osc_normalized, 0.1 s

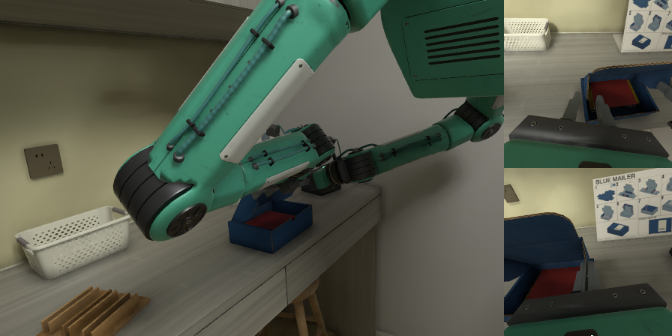R 576 -87 129, 91 27 -32, 30 -95 4, 2. L 501 105 163, 78 6 -62, 0 -100 -10, 31. Base. Camera -140 622 412, 78 -59 -22, -62 -78 -8

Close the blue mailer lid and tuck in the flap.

[0.000, 0.000, 0.000, 0.000, 0.000, 0.000, 1.00, 0.028, 0.024, 0.042, 0.035, 0.130, -0.163, 0.36, 0.000, 0.000, 0.000]
